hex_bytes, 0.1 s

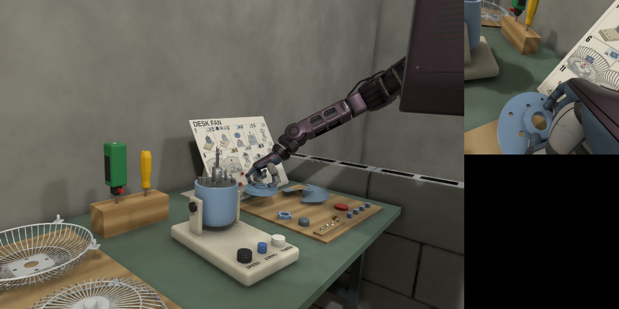R 102 289 946, -5 94 -34, -98 1 18, 23, tips 13 14 91, 14 63 91, 5 38 53, -8 34 48, -18 34 43. Base. Camera 363, 1 20 98, 100 -4 0

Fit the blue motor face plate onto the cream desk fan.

8C082E76A7F580980CE518008008008008008008008008008008008007FB8107F2800800800
